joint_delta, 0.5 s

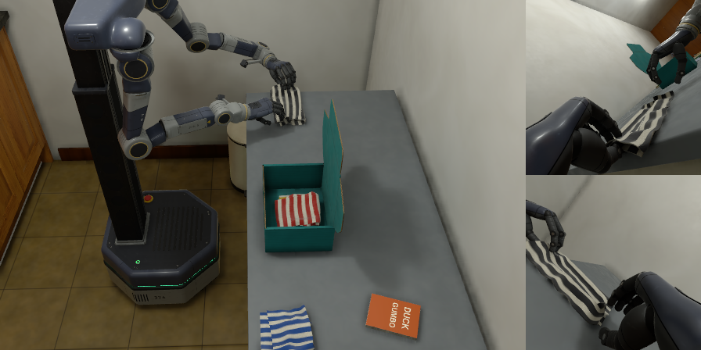R joints -10 -6 -14 95 1 -17 -3, 493 2 844, 52 24 -82, 74 35 57, 33, tips 15 23 124, 21 71 125, 4 71 125, -13 71 122, -28 74 110. L joints 42 40 -38 25 118 -87 -119, 552 228 821, 36 -70 -62, -28 55 -79, 4, tips 15 -38 123, 21 -57 124, 4 -58 125, -13 -55 122, -28 -57 109. Torso joints 610. Base. Camera 399 -1558 2044, 3 72 -69, 100 -4 0

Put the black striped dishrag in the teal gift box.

R500500500500500500500501t500500500i500499500m500500500r500499500l500500500 L497505503479501491487496t500499500i500502500m500503500r500503500l500502500 B500500500
